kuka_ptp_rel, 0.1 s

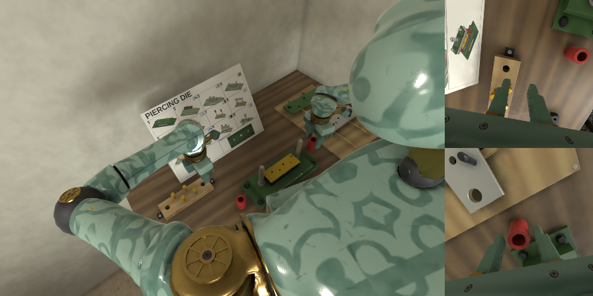R joints 79 44 -105 99 -128 79 -53, 438 -229 40, 0 0 -100, -100 0 0, 46. L joints 78 49 -92 113 104 -97 19, 412 214 115, 0 0 -100, -97 -25 0, 28. Torso joints 389. Base. Camera -12 215 779, 60 -12 -79, -33 -94 -12

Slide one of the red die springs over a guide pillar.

R: PTP_REL {A1 0.02, A2 -0.10, A3 -0.17, A4 0.30, A5 -0.60, A6 0.09, A7 0.61}
R: GRIP(5.8)
